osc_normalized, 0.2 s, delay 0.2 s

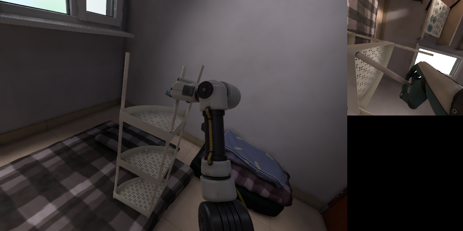R 844 -359 834, 82 -36 -45, 42 90 5, 0, tips 17 36 105, 19 58 106, 7 44 66, -9 40 59, -21 39 54. Base. Head -28 2. Camera 336 -46 1062, 75 -47 -47, -41 -88 23

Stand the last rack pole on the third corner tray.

[-0.069, 0.028, 0.026, -0.055, -0.120, -0.001, 1.00, 0.000, 0.000, 0.000, 0.000, 0.000, 0.000, 0.000, 0.000, 0.000, 0.000, 0.000, 0.000, 0.000, 0.000, 0.000, 0.000, 0.000, 0.000, 0.000, 0.000]
